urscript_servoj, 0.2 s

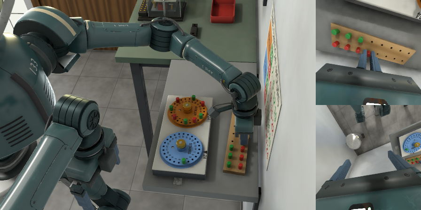R joints 102 34 -79 119 -73 100 -92, 344 -92 247, 0 0 -100, 0 100 0, 110. L joints 72 38 -78 69 -106 84 -139, 577 274 34, 6 2 -100, -19 98 0, 11. Torso joints 414. Base. Camera 653 -404 885, -31 62 -72, 93 36 -9
servoj([1.7736, 0.5901, -1.3824, 2.0761, -1.2737, 1.7475, -1.6131]) # right
rq_move(0) # right
servoj([1.2645, 0.6619, -1.3539, 1.2062, -1.8488, 1.4633, -2.4211]) # left
rq_move(230) # left
set_torso([0.414])
set_base([0.000, 0.000, 0.0000])

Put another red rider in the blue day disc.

servoj([1.2925, 0.6853, -1.3451, 1.2781, -1.8354, 1.5096, -2.3778]) # left
rq_move(239) # left
